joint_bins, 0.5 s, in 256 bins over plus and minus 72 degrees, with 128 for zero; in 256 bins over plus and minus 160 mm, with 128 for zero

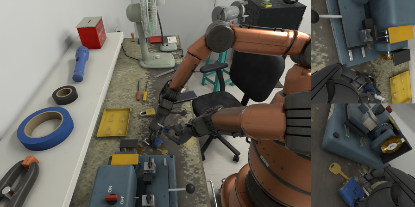R joints 5 72 -12 76 -102 -26 50, 590 -122 36, 4 5 -100, 66 75 6, 33, tips 9 31 104, 18 77 106, 3 76 108, -8 34 56. L joints 12 57 29 115 32 -33 83, 546 -22 198, 72 -67 -19, -5 -32 95, 1, tips 13 -31 104, 20 -45 105, 6 -44 105, -8 -36 47. Torso joints 202. Camera 546 473 768, 5 -75 -66, -100 -1 -7

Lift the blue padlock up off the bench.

128 128 128 128 128 128 128 147 130 104 128 129 127 127 130 128 126 128 128 128 128 128 128 128 128 128 128 0 128 128 128 128 128 128 128 128 128 128 128 128 128
